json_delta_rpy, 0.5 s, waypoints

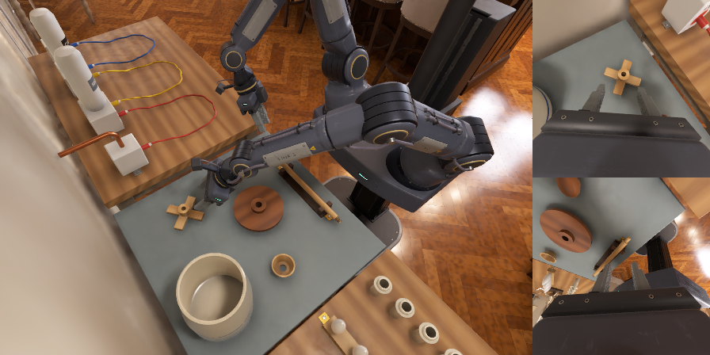R 344 -239 179, -16 43 -89, -77 -62 -16, 36. L 626 -157 129, 47 -39 -79, -60 -80 4, 58. Base. Camera 754 300 858, -35 -45 -82, -80 60 2

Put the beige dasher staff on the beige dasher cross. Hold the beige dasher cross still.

{"right": {"position": {"x": -14.4, "y": 26.1, "z": -50.1}, "rotation": {"roll": 6.1, "pitch": 8.9, "yaw": -18.0}}, "left": {"position": {"x": 35.4, "y": -37.8, "z": -35.6}, "rotation": {"roll": -2.7, "pitch": -7.4, "yaw": -6.7}}, "base": {"forward": -0.2, "left": 0.1, "turn_left": 0.0}}
